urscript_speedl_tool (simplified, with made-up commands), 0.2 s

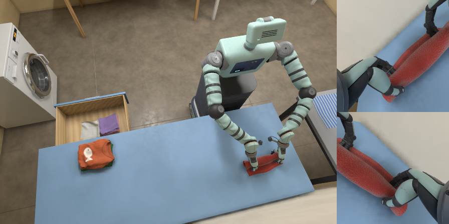R 544 1325 252, 12 99 2, 22 -1 -98, 38, tips 13 13 105, 18 66 106, 4 62 106. L 700 1324 296, -12 99 -3, -22 1 98, 38, tips 13 -12 105, 18 -63 105, 3 -62 105. Base. Camera 2147, 0 90 43, 100 0 0

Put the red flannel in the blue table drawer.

right: speedl(in_tool([0.001, 0.007, -0.010, 0.00, 0.00, 0.00]), a=5)
right: rq_move(161)
right: set_thumb([0.000, 0.017, 0.000])
right: set_index([0.000, -0.016, 0.000])
right: set_middle([0.000, -0.020, 0.000])
left: speedl(in_tool([0.001, -0.007, -0.004, 0.00, 0.00, 0.00]), a=5)
left: rq_move(162)
left: set_thumb([0.000, -0.011, 0.000])
left: set_index([0.000, 0.014, 0.000])
left: set_middle([0.000, 0.007, 0.000])
set_base([0.000, 0.000, 0.00])
